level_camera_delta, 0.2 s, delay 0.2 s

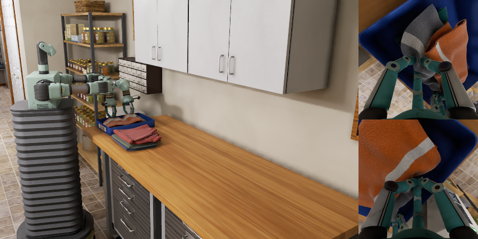R -505 697 2464, 8 99 -11, -54 14 83, 1, tips 0 -9 144, 3 0 146, -12 5 145. L -376 692 2543, 21 93 -31, 51 -38 -77, 8, tips 0 13 148, 12 -5 148, -7 -6 148. Base. Camera 765, 0 28 96, 100 -1 0

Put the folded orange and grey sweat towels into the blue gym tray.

R490494499500500500515t500516490i474487478m525488483 L497494506500500500515t500475485i469515477m529519476 B500500500
